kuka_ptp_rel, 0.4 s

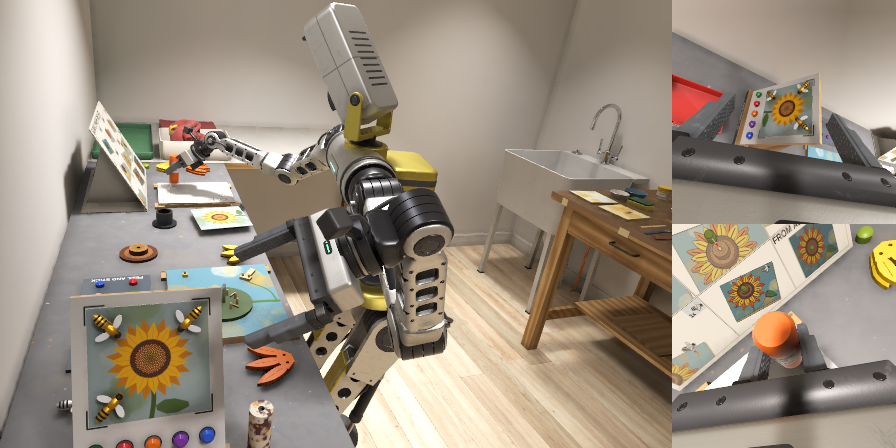R joints 33 48 4 58 -134 52 -8, 579 -627 79, 74 -23 -63, -32 -95 -4, 31. L joints -8 66 80 89 -94 103 1, 300 620 351, 85 -10 -51, 14 -90 41, 110. Torso joints 428. Base. Camera 310 1116 660, -18 -90 -39, -98 14 12

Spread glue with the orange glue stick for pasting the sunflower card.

R: PTP_REL {A1 -14.11, A2 -0.04, A3 4.18, A4 19.98, A5 -4.95, A6 3.94, A7 14.00}
R: GRIP(21.0)
L: PTP_REL {A1 -0.01, A2 -0.03, A3 0.13, A4 -0.01, A5 -0.02, A6 0.13, A7 -0.05}
